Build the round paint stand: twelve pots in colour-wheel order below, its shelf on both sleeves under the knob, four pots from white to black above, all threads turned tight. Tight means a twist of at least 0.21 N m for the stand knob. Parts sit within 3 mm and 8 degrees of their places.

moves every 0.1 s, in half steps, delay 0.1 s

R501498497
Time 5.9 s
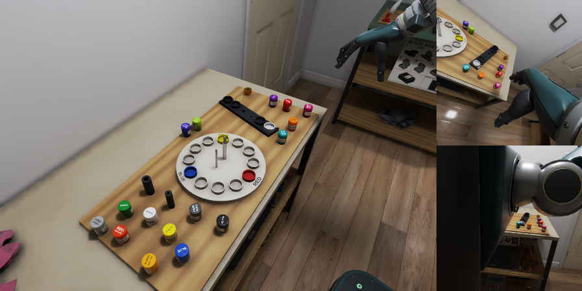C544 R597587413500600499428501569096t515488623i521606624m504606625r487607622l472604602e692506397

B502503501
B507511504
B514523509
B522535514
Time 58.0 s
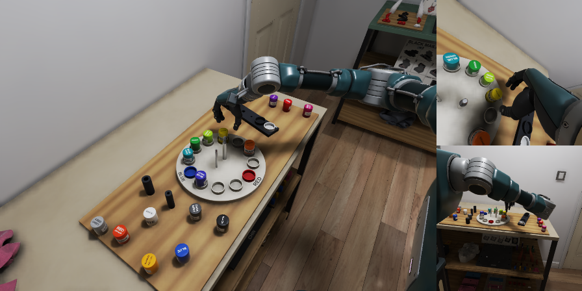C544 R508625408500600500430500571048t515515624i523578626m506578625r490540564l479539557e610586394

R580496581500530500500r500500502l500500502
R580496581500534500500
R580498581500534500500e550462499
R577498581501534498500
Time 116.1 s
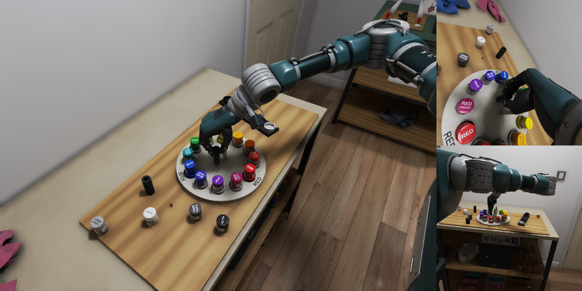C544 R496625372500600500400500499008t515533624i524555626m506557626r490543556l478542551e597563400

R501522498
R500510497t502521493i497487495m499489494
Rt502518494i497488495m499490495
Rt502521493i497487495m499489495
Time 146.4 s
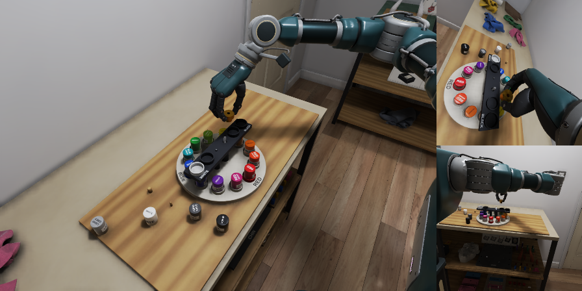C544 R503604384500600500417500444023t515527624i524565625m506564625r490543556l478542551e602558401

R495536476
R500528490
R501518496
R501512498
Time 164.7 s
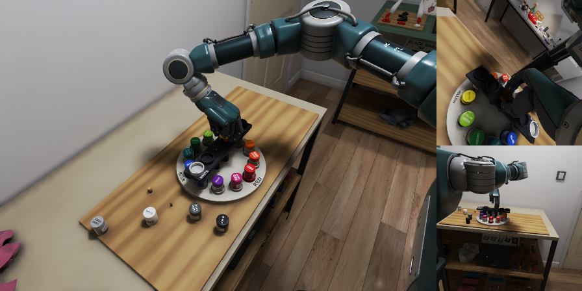C544 R501616380501600500588499452026t515527624i524567625m506567625r490540565l478540559e555550389

R502500497500598500500t502514496i499493498m500494497r500500497
R502500497500598500500t502512497r500500497l501501498
R502498497500598500500t502514496i499493498m500494498l501500498
R502498497500596500500t503516495i499492498m500493498r500500497l500500498
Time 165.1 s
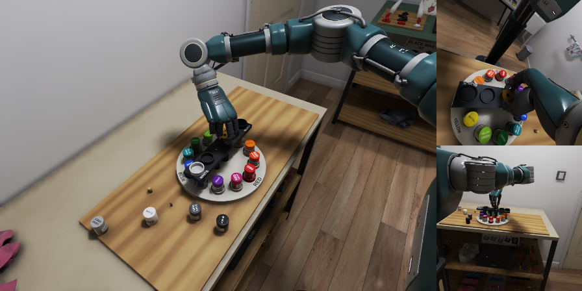C544 R501616380501600500537499407024t514528624i523567625m506566624r490540561l479540556e567554395

R502498497502596501500t503519494i499491497m500492497r500500497l500500498
R501498496503598500500l500500498
R501498496501598498500t503520494i499489497m500490497r500501497l500501498
R501498496500598500500l500501498
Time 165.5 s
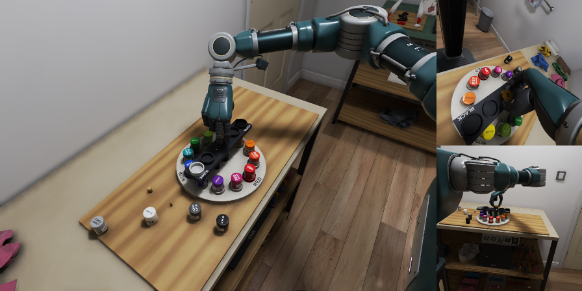C544 R502616380502600500469501405024t514528623i524567624m506566624r490540558l479540553e584555399

R501498496502598501500
R501498496503598500500
R501498496503596500500t504520494m499491497r500501499l500501499
R501500496502596501500
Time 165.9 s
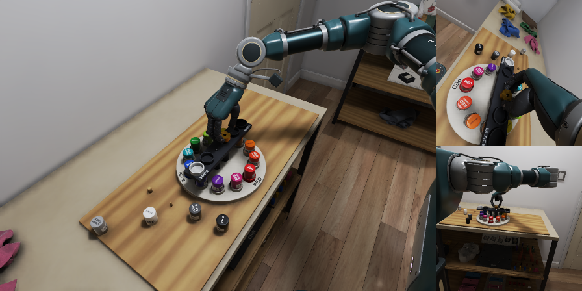C544 R502616380503600500415502447023t515528624i524566625m506565625r490541557l478541552e599552401

R500500497502596501500
R501498496502594501500i498491498m500493497r499502499
R499498494500598500500
R498498496500602500500
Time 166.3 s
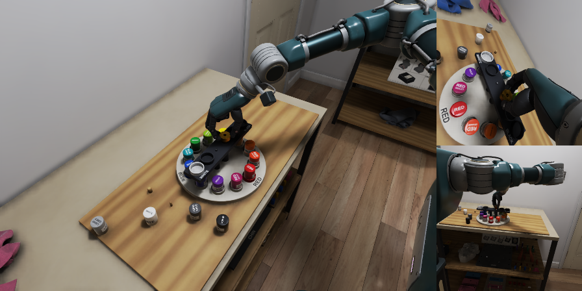C544 R502616380502600499401502511023t515528624i524566625m506565625r490543556l478542551e603548400

R497498498500602500500
R497498498502600501500t503519494
R497498498502600501500
R498498499500600500500
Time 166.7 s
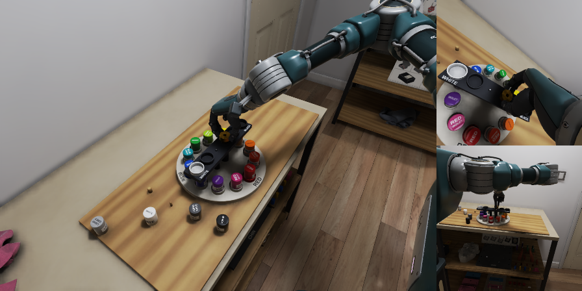C544 R502616380500600497432502573024t515527624i524566625m506565624r490543556l478542551e592550400

R498498499501600498500
R498498499501600498500t504519495i499492498m500494498
R500498500501600498500
R500498500501598498500
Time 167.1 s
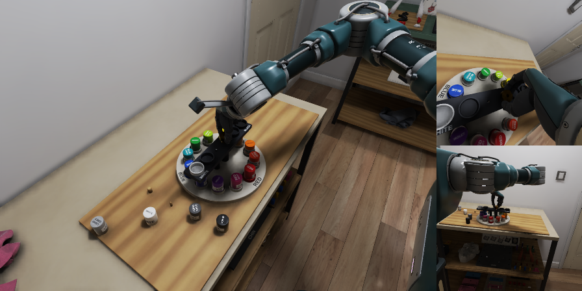C544 R502616380498600498494502600024t514527624i524565625m506565624r490543556l478542551e575553397

R501498498500598497500i499493498
R501498498500600497500t505518494m500495498
R501498498500592497500t505518495
R501498498501558498500t505517495i499494498
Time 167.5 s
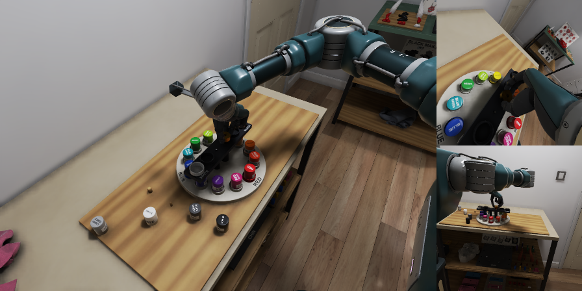C544 R502617380498600499558502582024t514527624i524566625m506565624r490543556l478542551e562558392

Rt504518495i499493498
Rt505519495i499492498
Rt505520494m500494498
R501500498500500500500
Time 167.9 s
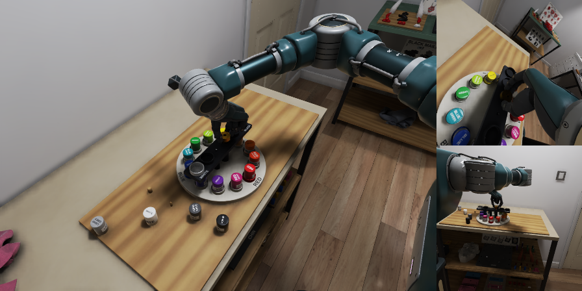C544 R502617380497600500565502576024t514527624i524566625m506565624r490543556l478542551e561557392

hold
R501498498
hold
Rt504516496i499493498m500495499
R500498500499500494500t501506499i500497500m500498500
R502498501497498490500t500499500i500501500m500501500e492484497
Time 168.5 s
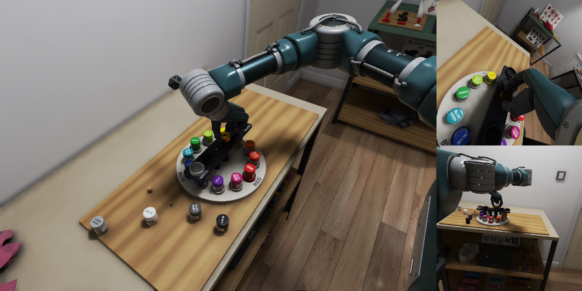C544 R502617380497600500565502576024t515527624i524566625m506565625r490543556l478542551e561556392

Rt500499500e492478497
R501498498498498496500t500499500i500502500m500502500
R502498497498486499500t501499500i500503500m500503500
R502498497500466500500t501496500i500506500m500506500r500499501l500500501e510458503
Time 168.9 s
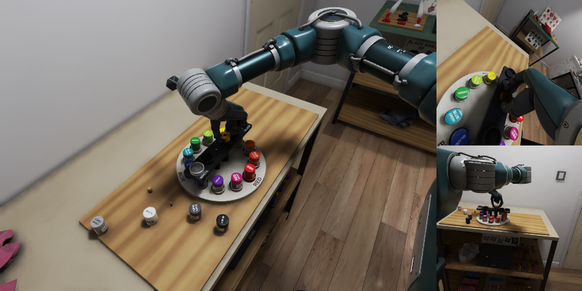C544 R502616380501600499564501577029t514524624i524567625m506567625r490543556l478542551e560553391

R502496494500434500500t501494500i500507500m500507500r500498504l501498503
R502496494500404500500r500499503l501497504
R502498494500386500500m500503500r500499506l500499504e573478529
R502498497499384502500t500499500l500500502
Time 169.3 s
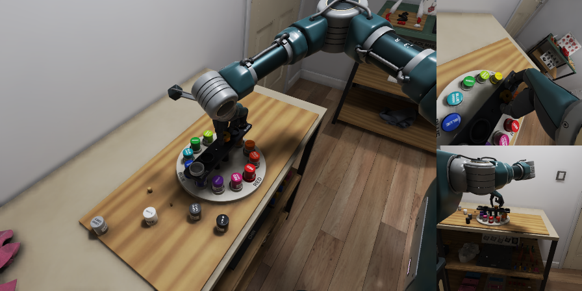C544 R502616380501600499516501599041t515518624i524575625m506574625r490542559l478540554e570545395

R501498496499384502500r500500504l500500502e603486528
R502500497499384502500r500500502
R501498498499384502500r500500502l501500502
R501498498499388502500r500500502e597504509
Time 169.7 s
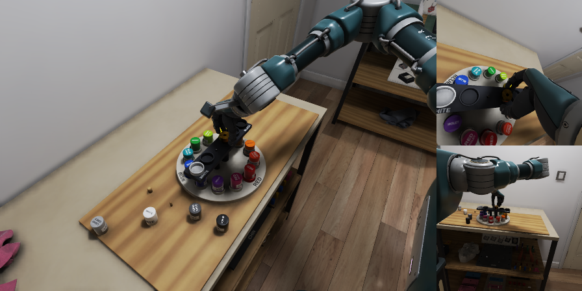C544 R503616380502600498438502578043t515518624i524575625m506575625r490541564l478540557e591544400

R500500500500400503500l500500502
R498498499499414502500r500499501l500500501
R500500500499422502500r500499501
R500498500499428502500l501499501
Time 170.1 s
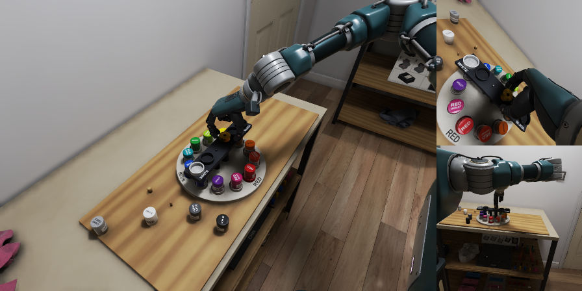C544 R503616379502600499402502521043t515518624i524575625m506575625r490541566l478540559e602544400

R502500501499432502500e510500500
R500498500499432502500
R498498499499430502500e492540504
R500500497500422500500e484566505
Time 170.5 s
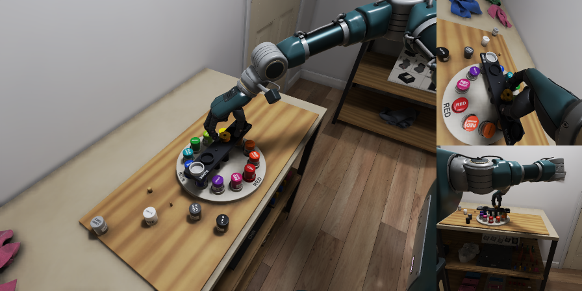C544 R503616380501600499404501473043t515518624i524575625m506575625r490540566l479539560e602547400

R501500498499416502500
R500500497499406502500
R498498496499394502500e422538495
R499500494499386502500
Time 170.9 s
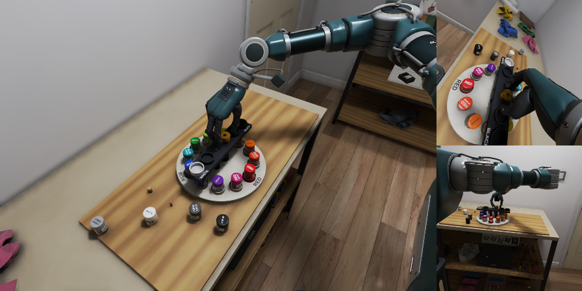C544 R502616380501600499438500422043t515518624i524575625m506575625r490540566l479539560e592557400

R501500496499382502500
R501498496502382501500e392502475
R500498497502382501500e389490469
R500498497502382501500
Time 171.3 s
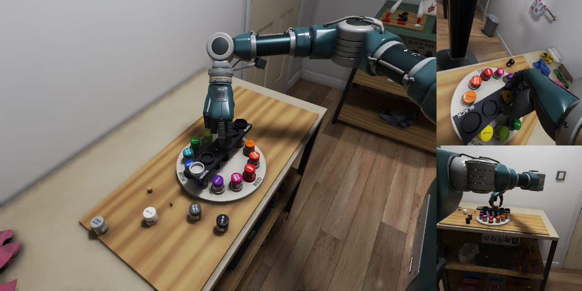C544 R502616380500600498515498401043t515518624i524575625m506575625r490540566l479539560e571559396

R500500497502382501500e413486464
R500500497503382500500e422466465
R501500498503382500500e436452466
R501500498503398500500e454446471
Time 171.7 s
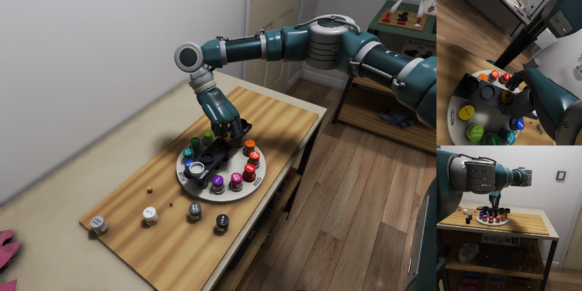C544 R502616380500600497583498445043t515518624i524575625m506575625r490540566l479539560e556553389

R503502500503426500500
R502498501503458500500
R501498498502482501500
hold
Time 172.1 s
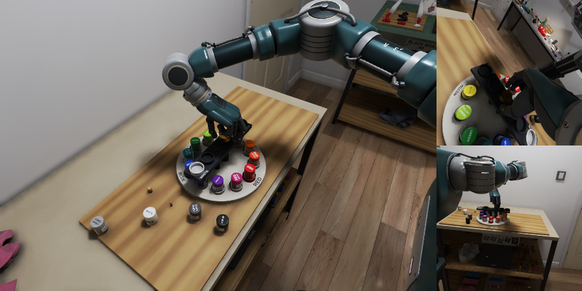C544 R502617380501600498599499488043t515518624i524575625m506575625r490540566l479539560e553548387

R500500497
R500500497501500498500
hold
hold
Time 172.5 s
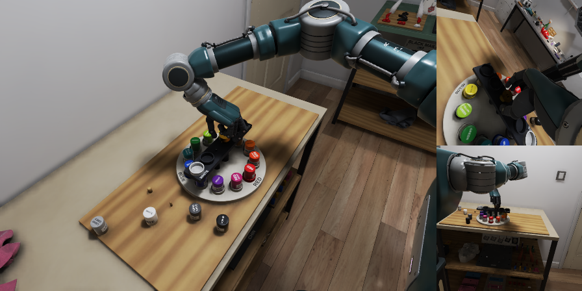C544 R502617380501600499599499489043t515518624i524575625m506575625r490540566l479539560e553548387

Rt500506500i500495500m500495500
R498498499t500512500i500489500m500490500
R498498499500502500500t501506499i500498500m500498500r500500499
Rt501500500i500499500m500499500r500501500
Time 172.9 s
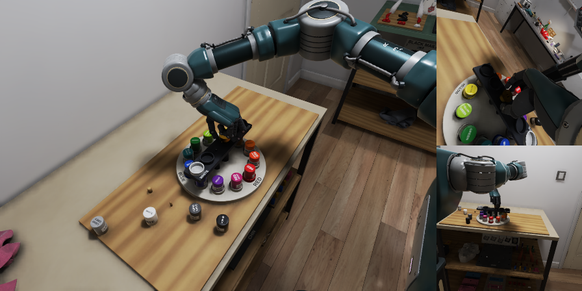C544 R502617380501600499599499489028t515525624i524568625m506568625r490540566l479539560e553549387

R501500498500508500500t500499500i500499500m500496500
R501498498500518500500t500507499i499495499m500496499r500500499l500500499
R501498498502542501500t501516496i499491498m500493498r500500497l500500498
R501500496502570501500t502522493i498489497m500491496l501500497
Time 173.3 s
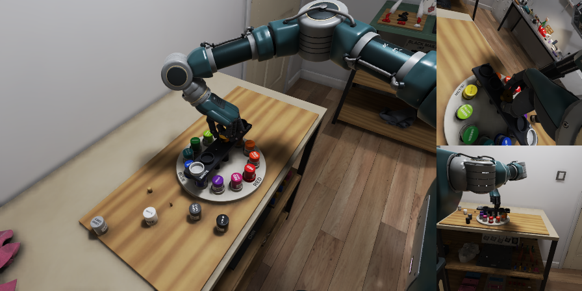C544 R502617380501600499598498479026t515527624i524567625m506567625r490540566l479539559e554550387

R501500496500590500500t502520494m499490496r500500497
R501498496500596500500i499489497m499489496r500500497l501501497
R501498496500598500500i499489497
R501498496500598500500r500500497l500500498
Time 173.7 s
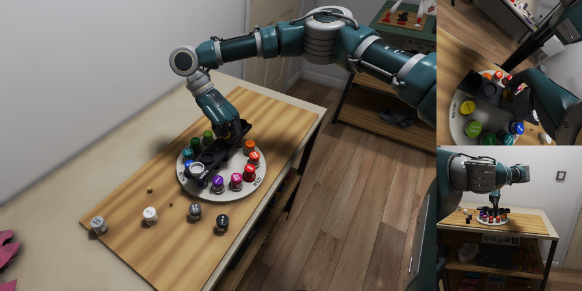C544 R502617380501600499567499426023t515528624i524566625m506567624r490540562l479539556e562554392

R501498496501598498500t502520494r500500497l500500498
R500498497501596498500
R500498497501596498500r500501497l500501498
R500498497500598500500
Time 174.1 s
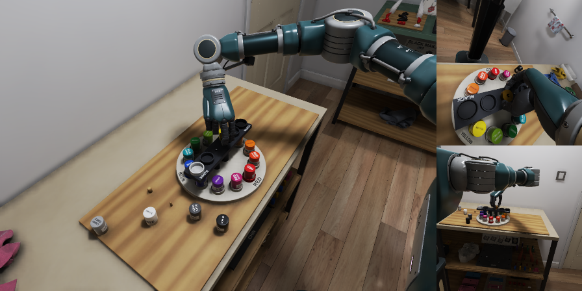C544 R502617380502600499504499400023t516528624i524565625m506566624r490540559l479540553e578556398

R500498497500598500500t501519494i498491498m500491497l500501498
R500498497501598498500
R500498497501598498500t501518494r500501499l500501499
R498500499501598498500m500492497
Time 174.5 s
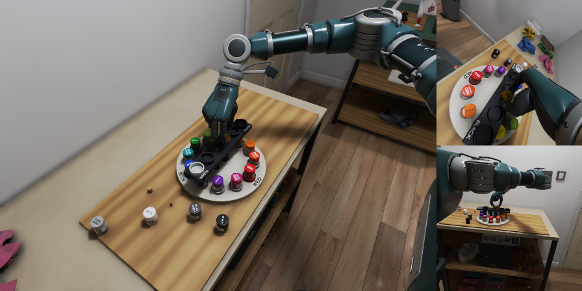C544 R502617380503600499439501421023t515528624i524565625m506566625r490541557l478541551e595555401

R498500499501598498500t501517495i499492497r499501499
R500498497503598500500r499501499
R501498498503596500500i499492498
R501498498502598501500
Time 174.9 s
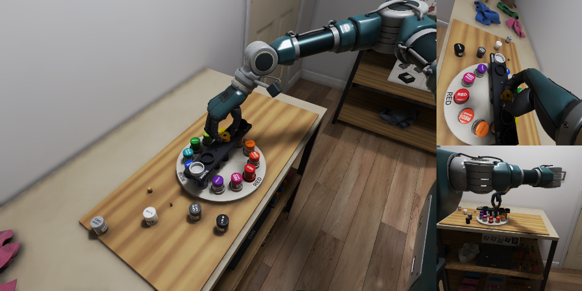C544 R502617380503600499403502477024t515528624i524565625m507566624r490542556l478541551e603550401

R500498497500600500500t502519494
R498498499500602500500
R498498499500602500500t502517495
R498498499502600501500
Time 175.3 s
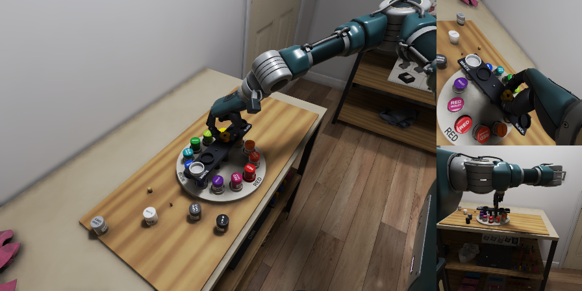C544 R502617380502600497411503545024t515528624i524565625m507567625r490543556l478542551e598551401

R498498499501600498500
R498498499501600498500
R498498499501598498500
R501498498501598498500t502516495i499493498m499493498
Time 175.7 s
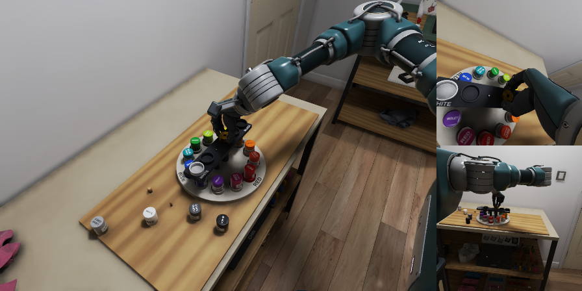C544 R502617380499600497461502592024t515527624i524565625m507566625r490543556l478542551e581554399

R501498498501600498500
R501498498500600497500
R501498498500598497500i498494498m500494498
R501498496500598497500
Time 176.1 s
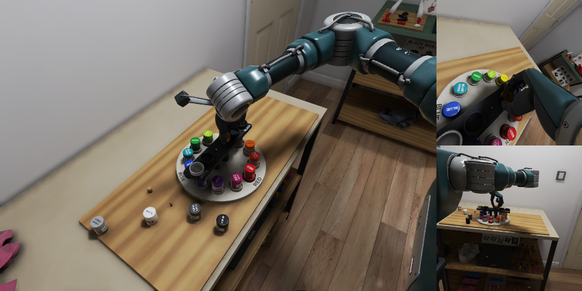C544 R502617380498600498529502596024t514527624i524565625m506566625r490543556l478542551e566560394

R501498496501574498500
R501496496500536500500t503517495i499493498m500493498
R502496497t503518495i499491498m500492497
Rm499491497
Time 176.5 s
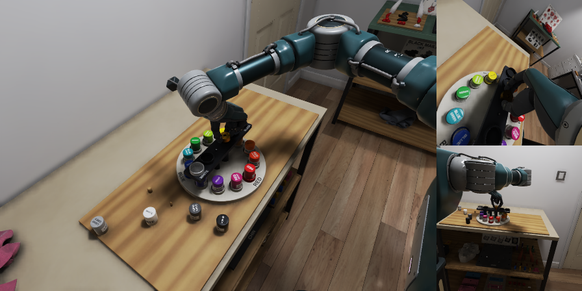C544 R502617380499600499565501576024t515528624i524565625m506567625r490543556l478542551e561557392

R502498497500500500500m499492497e496486499
R501498496501500498500t501509498i499496499m500496499
R501496496502500497500t499500500i500501500m501501500
Rt500499500i500501500m501501500e492494497
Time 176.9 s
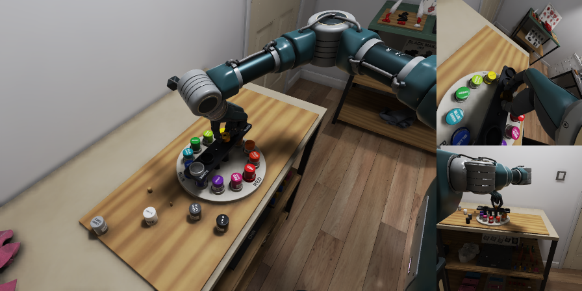C544 R502617380499600500565501576024t516527624i524566625m506566625r490543556l478542551e560555391

Rt500499500i500502500m500502500
R500498497500490500500t500498500i500502500m500502500
R500500497500472500500t500497500i500503500m500503500e509484504
R500498497500444500500t500493500i500507500m500506500r500498503l500499501
